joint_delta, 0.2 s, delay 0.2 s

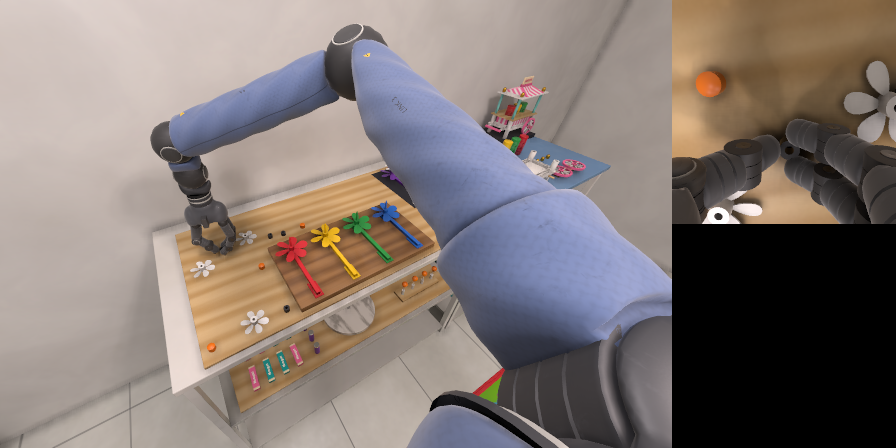R joints 103 14 -117 86 -66 13 -96, 836 -1 32, 0 1 -100, -21 -98 -1, 3, tips 0 -14 177, 15 11 178, -15 11 178. Torso joints 633. Base. Head -28 41. Camera 132 -42 660, 66 -35 -66, -47 -89 0

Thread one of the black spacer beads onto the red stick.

R518532505545491497508497t500502499i500499499m500499499 B500500500
